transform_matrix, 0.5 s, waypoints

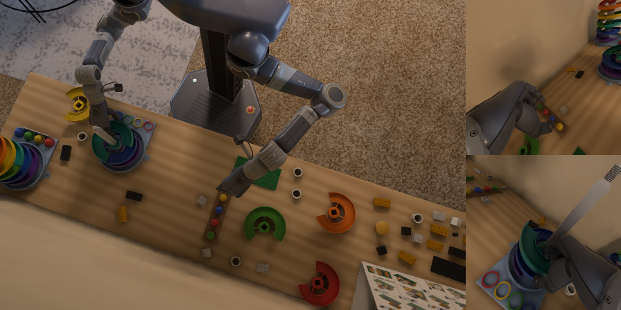R 439 -164 862, -5 18 -98, 92 39 3, 28, tips 14 17 124, 15 76 125, 6 44 68, -10 41 61, -22 40 55. L 432 330 997, 2 -28 -96, -97 24 -8, 27, tips 15 -17 124, 15 -76 126, 7 -43 74, -10 -40 66, -21 -39 59. Base. Camera 579 442 2250, -19 -11 -98, -49 87 0
right matrix: -0.385 0.922 -0.049 0.439 0.904 0.387 0.183 -0.164 0.187 0.026 -0.982 0.862; gripper: 0.028; thumb: 0.014 0.017 0.124; index: 0.015 0.076 0.125; middle: 0.006 0.044 0.068; ring: -0.010 0.041 0.061; little: -0.022 0.040 0.055
left matrix: -0.249 -0.968 0.015 0.432 -0.932 0.236 -0.275 0.330 0.263 -0.083 -0.961 0.997; gripper: 0.027; thumb: 0.015 -0.017 0.124; index: 0.015 -0.076 0.126; middle: 0.007 -0.043 0.074; ring: -0.010 -0.040 0.066; little: -0.021 -0.039 0.059
base: 0.000 0.000 0.000

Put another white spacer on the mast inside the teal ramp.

right matrix: -0.385 0.922 -0.049 0.437 0.904 0.387 0.183 -0.165 0.187 0.026 -0.982 0.876; index: 0.015 0.077 0.125; middle: 0.006 0.044 0.073; ring: -0.010 0.041 0.065; little: -0.022 0.040 0.058
left matrix: -0.170 -0.985 0.028 0.445 -0.946 0.155 -0.284 0.341 0.275 -0.074 -0.959 0.984; gripper: 0.032; thumb: 0.015 -0.014 0.124; index: 0.014 -0.080 0.125; ring: -0.010 -0.041 0.065
